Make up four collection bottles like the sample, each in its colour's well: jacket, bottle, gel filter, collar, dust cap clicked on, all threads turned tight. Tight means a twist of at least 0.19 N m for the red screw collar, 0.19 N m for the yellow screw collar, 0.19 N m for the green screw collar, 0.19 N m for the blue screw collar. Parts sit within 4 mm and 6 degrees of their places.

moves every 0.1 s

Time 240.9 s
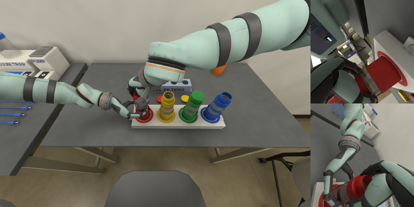C554 R483575305501600500421500561054t513506604i518572605m504572605e574513291 L484589305583529547450500587041t513491605i517437605m503438605e386529276 E500543

R500498500500481501500t500505500i500495500m500495500
Rt500505500i500495500m500495500
Rt500505500i500495500m500495500
R501499499t500505500i500497500m500499500
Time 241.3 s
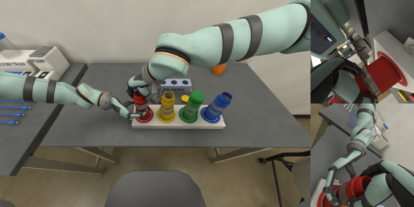C554 R483575306500600501412500547045t513510605i518567605m504568606e577515291 L484589305583529547450500587041t513491605i517437605m503438605e387529276 E500543

Rt501516498i500491499m500496499
Rt502526495i499485497m500492498
Rt502527494i499483497m500491498
Rt502528493i499481496m500489497
R501499498
Lt501466491m501513494
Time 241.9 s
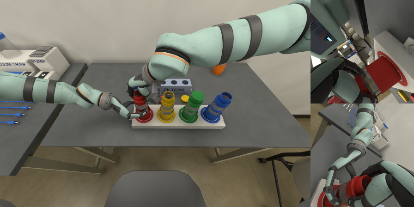C554 R484575306500600500412500547042t513512604i517567605m503567605e577515291 L484589305583529547450500587041t513491605i517437605m504437605e387529276 E500543

hold
hold
Re499497499
Re494482493
